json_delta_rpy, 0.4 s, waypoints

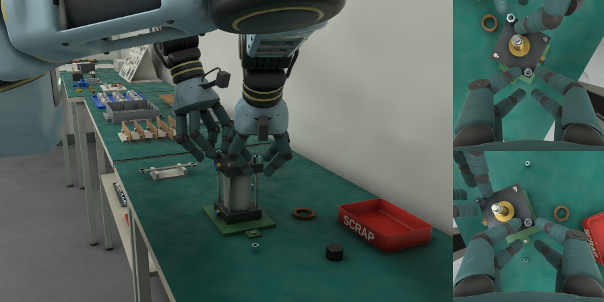R 427 -73 122, 15 39 -91, 93 -36 0, 18, tips 19 -17 130, 19 17 131, -19 16 130, -19 -16 130. L 373 15 123, 17 -34 -93, -89 -45 1, 17, tips 19 16 130, 19 -17 131, -19 -12 130, -19 12 130. Base. Camera 120 -714 359, 35 89 -29, 93 -36 -1

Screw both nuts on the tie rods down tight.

{"right": {"position": {"x": 0.4, "y": -0.1, "z": 2.9}, "rotation": {"roll": 0.0, "pitch": 0.1, "yaw": 2.5}, "grip": 0.17, "thumb": {"thumb_x": -0.1, "thumb_y": -0.9, "thumb_z": 1.0}, "index": {"index_x": 0.0, "index_y": 0.1, "index_z": -0.1}, "middle": {"middle_x": 0.0, "middle_y": 1.6, "middle_z": 0.7}, "ring": {"ring_x": 0.0, "ring_y": -1.0, "ring_z": 0.2}}, "left": {"position": {"x": -2.9, "y": -2.4, "z": -0.5}, "rotation": {"roll": 0.5, "pitch": -0.2, "yaw": 11.5}, "grip": 0.17, "thumb": {"thumb_x": 0.0, "thumb_y": 2.0, "thumb_z": 0.0}, "index": {"index_x": 0.0, "index_y": -1.0, "index_z": 0.0}, "middle": {"middle_x": 0.0, "middle_y": -5.0, "middle_z": 0.6}, "ring": {"ring_x": 0.0, "ring_y": 4.9, "ring_z": 1.0}}}
